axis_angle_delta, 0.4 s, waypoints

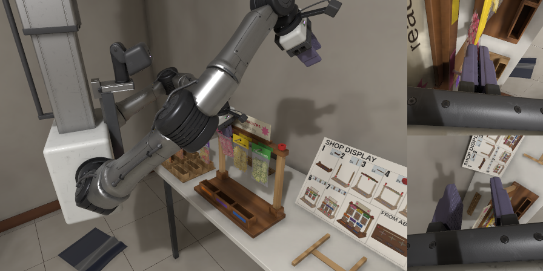R 611 -330 660, 71 0 -71, -49 -72 -49, 38. L 532 27 298, 25 7 -97, -92 -30 -26, 1. Camera 120 -941 801, 27 86 -44, 94 -32 -4

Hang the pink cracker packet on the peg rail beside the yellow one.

left position: 0.0 0.0 0.0; gripper: 1.6
